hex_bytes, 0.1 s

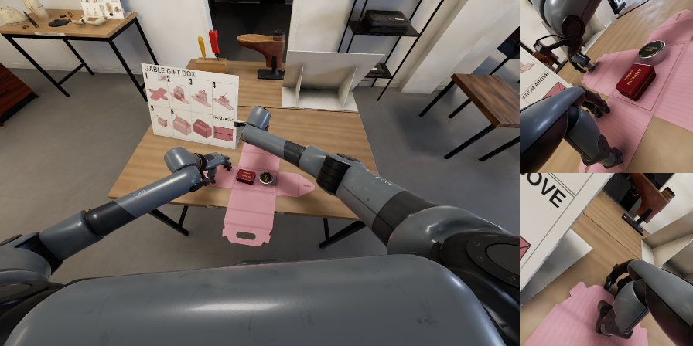R -5 621 599, 0 100 -3, 14 3 99, 14, tips 17 26 108, 26 69 110, 6 44 75, -13 40 66. L -163 612 380, 0 100 1, -58 1 -82, 67, tips 16 -4 123, 27 -86 125, 6 -89 124, -16 -90 121. Base. Head -4 58. Camera 628, 0 85 53, 100 0 0

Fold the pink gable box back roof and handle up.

7FF7EC7BF8377F87F6E468008008007FF7F27F980080080080080080080080080080080080048D800800800800800800800800800800800800800800800800800
